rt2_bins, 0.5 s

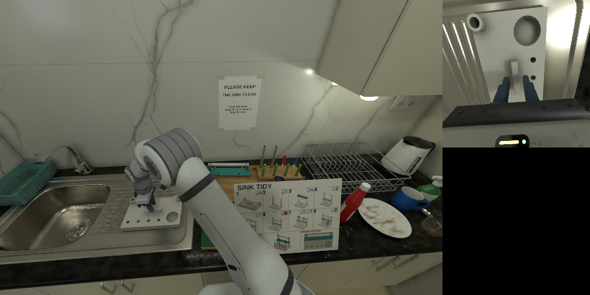R 490 424 950, 0 0 -100, -100 1 0, 26. Base. Camera 10 143 1634, 79 -6 -61, -8 -100 0

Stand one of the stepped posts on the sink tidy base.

0 122 109 186 128 128 128 177 128 128 128
